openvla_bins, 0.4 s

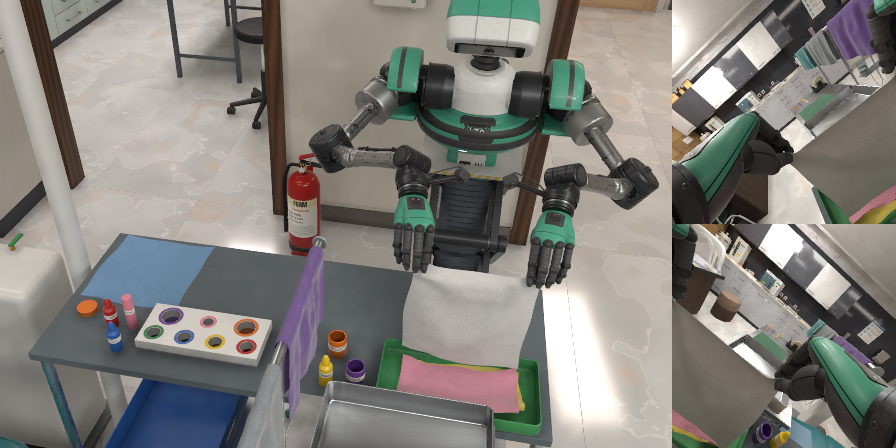R 166 80 1310, -2 99 16, -2 16 -99, 0, tips 13 37 126, 20 51 126, 4 49 126, -13 47 122, -28 48 109. L 376 106 1279, -17 97 17, 32 -11 94, 0, tips 15 -43 124, 21 -51 126, 4 -48 126, -12 -47 121, -28 -49 109. Base. Camera 1115, 1 -81 -59

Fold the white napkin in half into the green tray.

128 128 128 128 128 128 0 128 128 128 128 128 128 128 128 128 128 128 128 128 128 128 128 128 128 128 128 128 0 128 128 128 128 128 128 128 128 128 128 128 128 128 128 128 128 128 128
